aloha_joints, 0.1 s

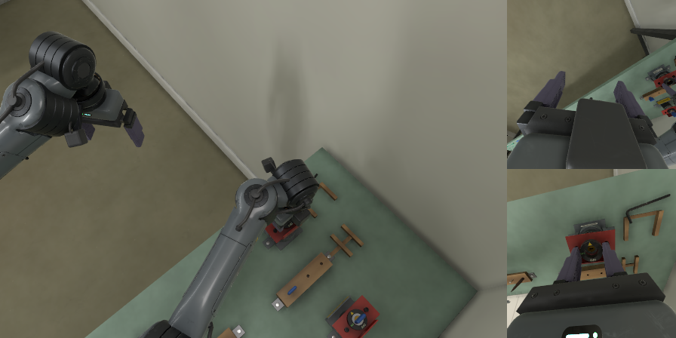R joints 10 6 18 82 33 -94 79, 449 -442 102, 0 0 -100, 76 -65 0, 41. L joints 33 -16 -38 78 23 -115 19, 504 -73 293, 0 0 -100, 0 -100 0, 94. Torso joints 602. Base. Camera 175 -411 910, 43 7 -90, 16 -99 0
[0.579, -0.275, -0.667, 1.353, 0.395, -1.999, 0.336, 1.00, 0.183, 0.098, 0.313, 1.427, 0.584, -1.638, 1.370, 0.43, 0.602, 0.000, 0.000, 0.000]

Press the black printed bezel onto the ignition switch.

[0.579, -0.275, -0.666, 1.352, 0.395, -1.999, 0.335, 1.00, 0.186, 0.089, 0.327, 1.408, 0.571, -1.617, 1.355, 0.02, 0.602, 0.000, 0.000, 0.000]
